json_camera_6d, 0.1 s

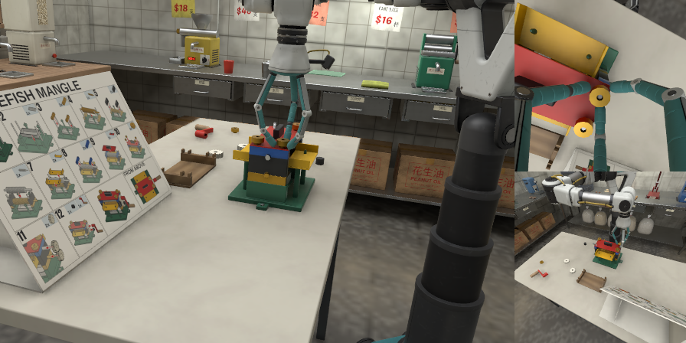R 56 -65 975, -6 94 34, -35 30 -89, 29, tips 0 -21 199, 18 11 199, -18 10 199. Base. Camera 413, 6 -94 -34
{"arm": {"position": [0.056, -0.065, 0.975], "rotation": [0.934, 0.171, -0.314, -0.352, 0.296, -0.888], "gripper": 0.029, "thumb": [0.000, -0.021, 0.199], "index": [0.018, 0.011, 0.199], "middle": [-0.018, 0.010, 0.199]}, "base": [0.000, 0.000, 0.000]}

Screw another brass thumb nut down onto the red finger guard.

{"arm": {"position": [0.056, -0.065, 0.976], "rotation": [0.907, 0.190, -0.376, -0.417, 0.283, -0.864], "gripper": 0.022, "thumb": [0.000, -0.017, 0.199], "index": [0.015, 0.009, 0.199], "middle": [-0.014, 0.008, 0.199]}, "base": [0.000, 0.000, 0.000]}
